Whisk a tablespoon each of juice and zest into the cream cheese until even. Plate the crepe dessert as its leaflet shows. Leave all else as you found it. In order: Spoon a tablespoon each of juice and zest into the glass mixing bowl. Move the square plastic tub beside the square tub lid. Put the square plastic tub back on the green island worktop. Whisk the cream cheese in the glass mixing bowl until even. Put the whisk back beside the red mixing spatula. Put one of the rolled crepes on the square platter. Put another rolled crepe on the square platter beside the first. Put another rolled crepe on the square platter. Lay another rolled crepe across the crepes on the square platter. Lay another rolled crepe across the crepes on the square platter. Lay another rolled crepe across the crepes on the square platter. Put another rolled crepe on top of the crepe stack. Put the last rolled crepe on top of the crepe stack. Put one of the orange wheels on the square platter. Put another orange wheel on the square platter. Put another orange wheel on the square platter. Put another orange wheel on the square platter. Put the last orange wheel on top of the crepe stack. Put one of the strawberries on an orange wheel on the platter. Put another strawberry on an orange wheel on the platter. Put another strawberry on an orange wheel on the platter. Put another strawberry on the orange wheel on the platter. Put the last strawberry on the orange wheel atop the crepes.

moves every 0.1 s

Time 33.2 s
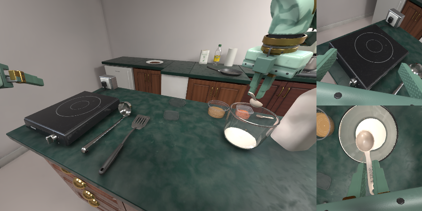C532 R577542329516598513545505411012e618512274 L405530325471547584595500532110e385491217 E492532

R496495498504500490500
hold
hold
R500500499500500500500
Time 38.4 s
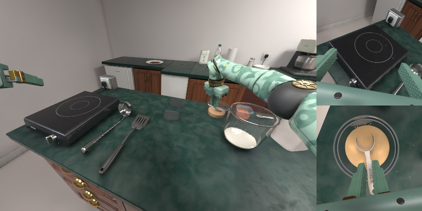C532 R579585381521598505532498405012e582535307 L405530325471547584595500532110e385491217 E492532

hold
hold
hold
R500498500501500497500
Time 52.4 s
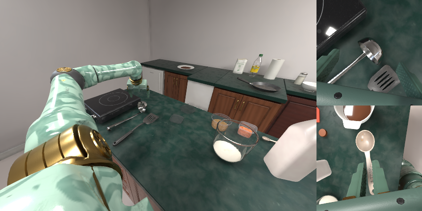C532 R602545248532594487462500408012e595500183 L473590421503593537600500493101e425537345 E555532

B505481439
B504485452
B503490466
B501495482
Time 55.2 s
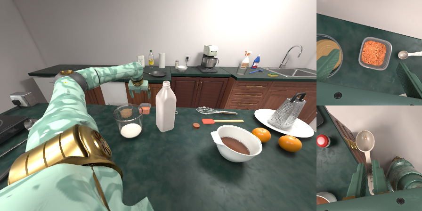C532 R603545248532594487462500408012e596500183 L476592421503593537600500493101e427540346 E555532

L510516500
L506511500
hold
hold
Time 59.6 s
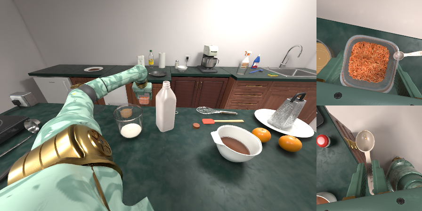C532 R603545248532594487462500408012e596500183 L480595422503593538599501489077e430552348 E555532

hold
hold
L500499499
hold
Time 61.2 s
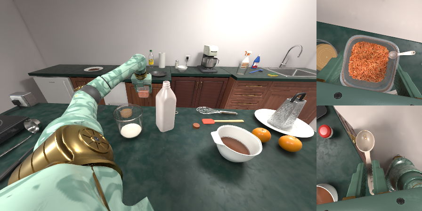C532 R597546255532594488465500406012e594499191 L480582422503593537599501489076e434554349 E555532

B495505516
B490510534
R496498500500499499500 B486515550
B482519562
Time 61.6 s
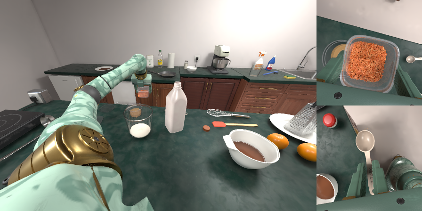C532 R597546255532594488465500406012e593499194 L480582422503593538599501489077e429554349 E555532

B480520567
B480520568
B482519564
B485515551
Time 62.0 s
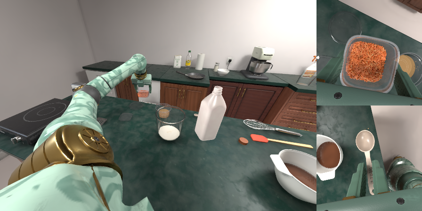C532 R597546255533594488466500406012e594499191 L480582422503593538599501489077e434554349 E555532

B489511537
L502498498500500500500 B494506520
B498504512
B497508519
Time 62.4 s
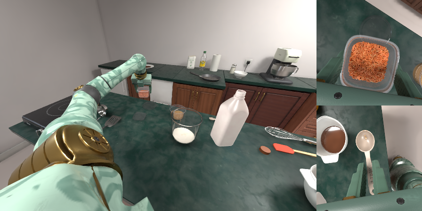C532 R597546255533594488466500406012e594499191 L480582422504593537599500489076e434554349 E555532

B494514537
B491520553
B489525563
B488527567
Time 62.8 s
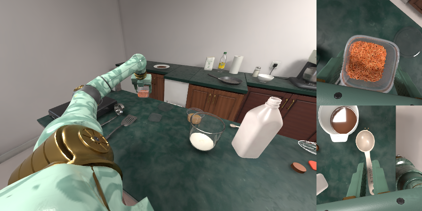C532 R597546255533594488466500406012e594499190 L480582422504593537599500489076e434553349 E555532

B488526568
B489523561
B491519549
B494513535
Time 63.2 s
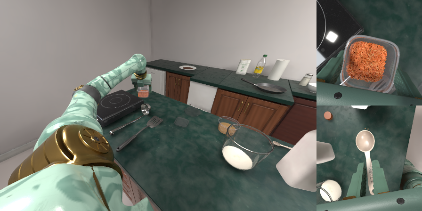C532 R597546255533594488466500406012e594499193 L480582422504593537599500489076e431553349 E555532

B497506517
B499505512
B500510522
B499517539
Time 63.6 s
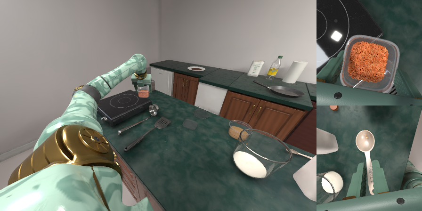C532 R597546255532594489466500406012e593499192 L480581422503593538599501489076e432554350 E555532

B498523555
B498528565
B498529568
B497528566
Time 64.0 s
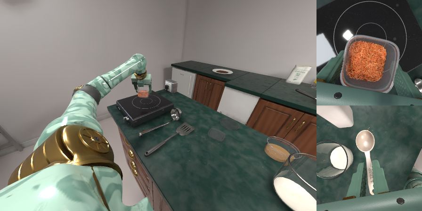C532 R597546255533594488466500406012e594499190 L480582422504593537599500489076e433553349 E555532

B497525559
B498520548
B499513530
B500505513
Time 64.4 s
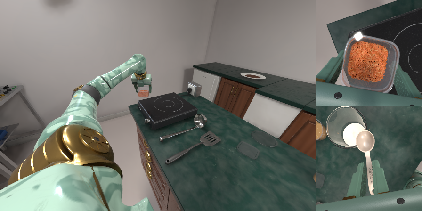C533 R597546255533593488466500406012e595499190 L480583422504593537599500489076e434553348 E555532

hold
hold
hold
hold
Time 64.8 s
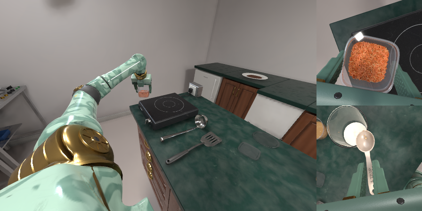C532 R597546255533594488466500406012e594499191 L480582422504593537599500489076e433554349 E555532

hold
hold
hold
L501499498
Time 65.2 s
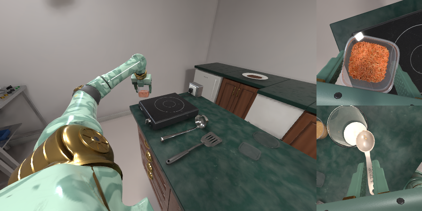C532 R597546255533594488466500406012e594499191 L480582422504593537599500489076e433554349 E555532

L510501490500502500500
L521502480500504500500
L533502469500506500500
L541502461500508500500
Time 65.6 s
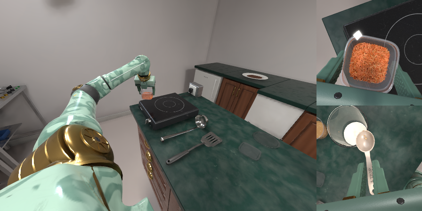C532 R597546255533594488466500406012e594499191 L488583415505593537599501484077e433553349 E555532

L544504458499509500500
L545505458499509499500
L546504458499509499500
L546504457500509500500
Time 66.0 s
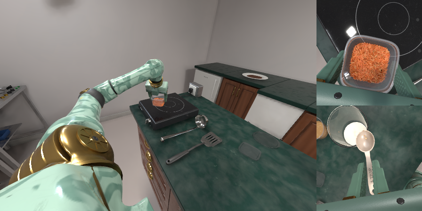C532 R597546255533594488466500406012e594499191 L506585397510593536596501472077e438558350 E555532

L547504456500509500500
L545504457500508500500
L545504457499509499500
L545505457499509499500
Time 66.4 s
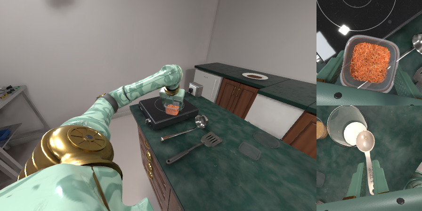C532 R597546255533594488466500406012e594499191 L525587379514593535592501460077e451565353 E555532

L544505457499509500500
L545506456500509500500
L545507456500509500500e544512498
L543507456500509499500e544512495
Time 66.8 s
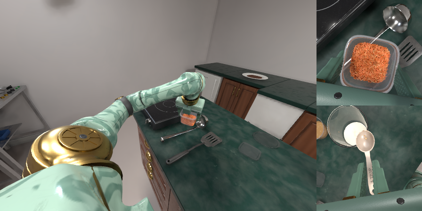C532 R597546255533594488466500406012e594499191 L543589361518593533586501449077e468569353 E555532

L543507456499509499500e544510493
L543508456499509499500
L543508456499508500500e544501491
L542508456500508500500e543500488
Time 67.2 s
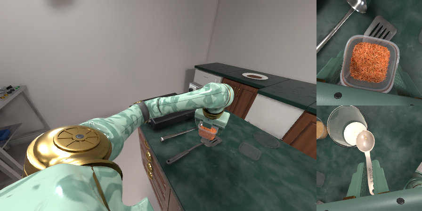C532 R597546255533594488466500406012e594499191 L561593343522593529579501439077e487571349 E555532

L543508455500509499500
L542508456500509499500
L540511458499509499500
L537515462499508499500e535517471
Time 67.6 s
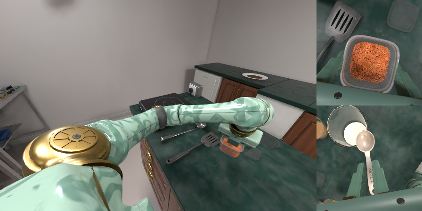C532 R597546255533594488466500406012e594499191 L578597324526593527571500430077e504573341 E555532

L525527474500505500500e520526474
L511536488500502500500
L502537497
L499530500
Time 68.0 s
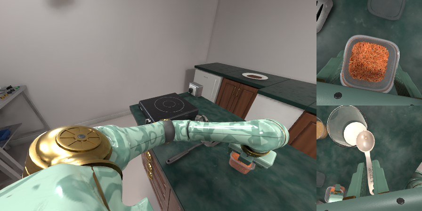C532 R597546255533594488466500406012e594499191 L585610317527593525567501426077e509584332 E555532

L498521501500500499500
L499514500
L499507501
L499503500500500500515
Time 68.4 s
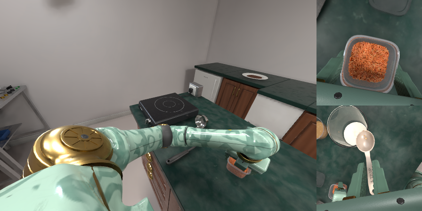C532 R597546255533594488466500406012e594499191 L585616317527593525567500426077e507588331 E555532

hold
hold
hold
hold
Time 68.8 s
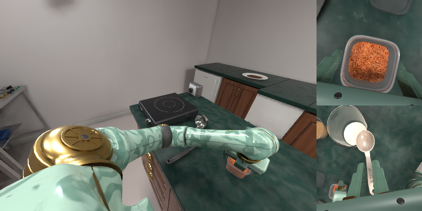C532 R597546255533594488466500406012e594499191 L585616317527593525567500426092e507588331 E555532

hold
L500499500501500499500
L500500500504500495500
L500501501508500491500
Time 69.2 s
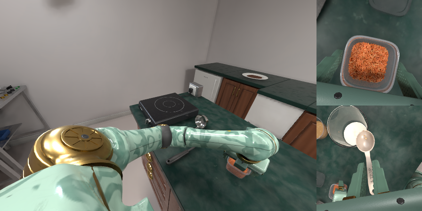C532 R597546255533594488466500406012e594499191 L585616317530591527567500426092e506589331 E555532

L500502501513499487500
L501502501516499484500
L501502500517500482500
L500501500517500483500
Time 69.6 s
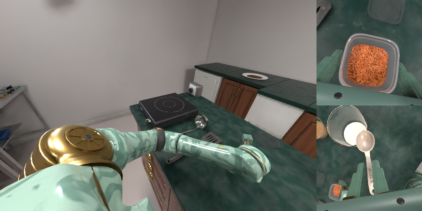C532 R597546255533594488466500406012e594499191 L586617318548576545568500427092e500593331 E555532

L500501500515500485500
L500500500511500487497
L500500500506500492500
L500499500503500497500
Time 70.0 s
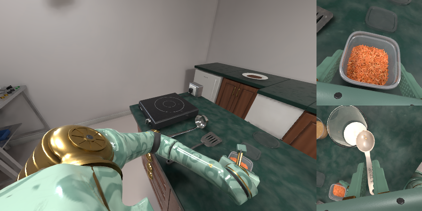C532 R597546255533594488466500406012e594499191 L585618318559559555568500427089e496596331 E555532

L500499500501500500497
hold
L499499500500500500497
hold
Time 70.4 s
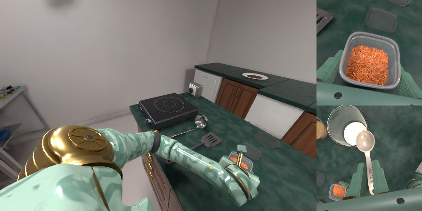C532 R597546255533594488466500406012e594499191 L586618318560557556568500427083e496596331 E555532

L500499500500500500497
L500500499
L500500499500500500497
hold
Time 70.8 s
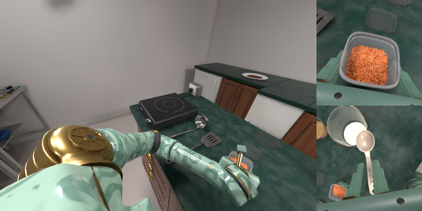C532 R597546255533594488466500406012e594499191 L586618318560557556568500427077e496596331 E555532

L500499500500500500497
hold
hold
L499498500
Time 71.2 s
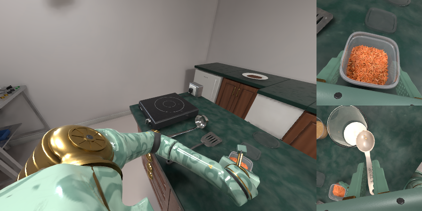C532 R597546255533594488466500406012e594499191 L586618318560557556568500427075e496596331 E555532

L499488500500500500497
L499477500
L500467499
L500462499
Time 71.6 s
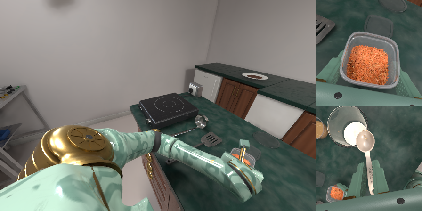C532 R597546255533594488466500406012e594499191 L585612318560557556568500427075e498595331 E555532

L500464500
L500471500
L500482500
hold
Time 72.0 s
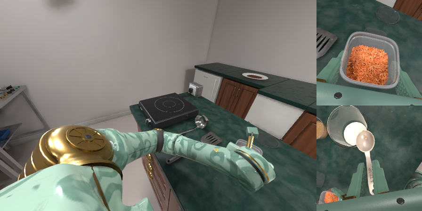C532 R597546255533594488466500406012e594499191 L585598318560557556568500427075e501593330 E555532

hold
hold
E493500
E474500
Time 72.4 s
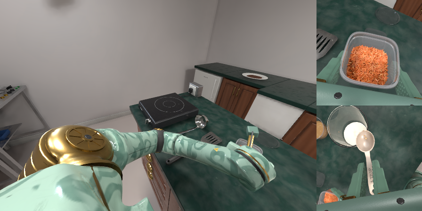C532 R597546255533594488466500406012e594499191 L585598318560557556568500427075e501593330 E555532

E444501
E411503
E380504
E357505
